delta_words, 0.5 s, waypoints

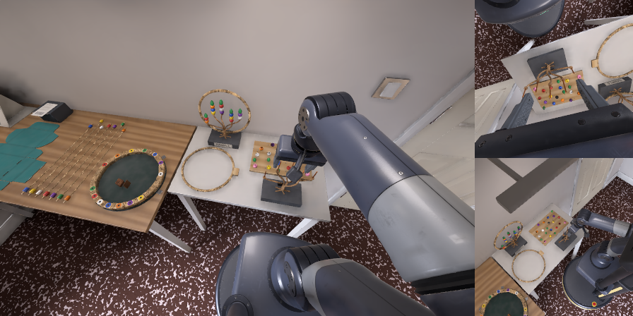R 156 406 270, 4 98 20, -98 0 19, 80. Base. Camera 714, 0 81 59, 100 0 0

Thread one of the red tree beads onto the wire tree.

R right 43 down 61 away 96 tipnear 2 cw 16 tipleft 2 close 48 B500500500
